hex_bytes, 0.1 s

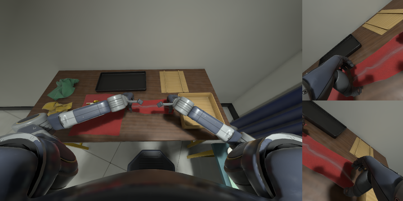R 122 596 336, -4 100 1, 1 -1 100, 69, tips 15 5 125, 21 88 126, 4 89 125, -13 89 121, -26 87 110. L -133 596 353, 4 100 1, 0 1 -100, 68, tips 15 -5 125, 21 -88 125, 4 -88 125, -13 -89 122, -27 -89 109. Base. Head 0 57. Camera 673, 0 84 54, 100 0 0

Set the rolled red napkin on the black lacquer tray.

7FB7FF81080080080048A8008008008008008008008008008008008008008008007F98008107FE80080E4B9800800800800800800800800800800800800800800800800800800800800
